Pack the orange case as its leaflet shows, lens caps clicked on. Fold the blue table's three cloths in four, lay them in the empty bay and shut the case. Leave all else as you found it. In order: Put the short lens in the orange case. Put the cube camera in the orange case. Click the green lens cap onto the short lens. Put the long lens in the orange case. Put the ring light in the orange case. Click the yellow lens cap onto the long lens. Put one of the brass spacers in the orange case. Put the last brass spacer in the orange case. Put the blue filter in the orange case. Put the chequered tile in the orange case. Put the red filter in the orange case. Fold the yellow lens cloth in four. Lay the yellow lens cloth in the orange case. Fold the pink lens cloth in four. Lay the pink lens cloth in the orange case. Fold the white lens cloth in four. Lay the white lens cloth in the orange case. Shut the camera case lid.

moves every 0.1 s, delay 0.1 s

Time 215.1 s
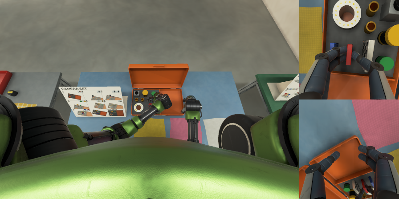C569 R568711318500600500459500409045t500468645i512530647m488530647e551648216 L505722329466594495499506600007t500512645i512488646m488489647e457653261 E500569

L500502499
L500502499
hold
hold
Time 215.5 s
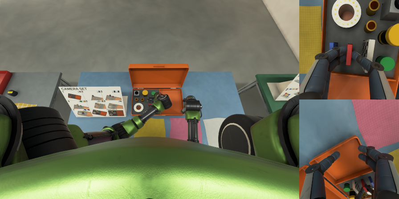C569 R568711318500600500459500409045t500468645i512530647m488530647e551648216 L505723329466594495499506600007t500512645i512488646m488489647e457653262 E500569

hold
L499501499
L499503499
L499505499
L499505499
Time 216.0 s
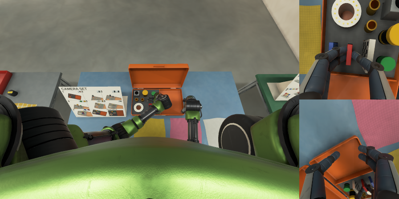C569 R568711318500600500459500409045t500468645i512530647m488530647e551648216 L505723329466594495499506600007t500512645i512488646m488489647e458653262 E500569

hold
L500502499
hold
hold
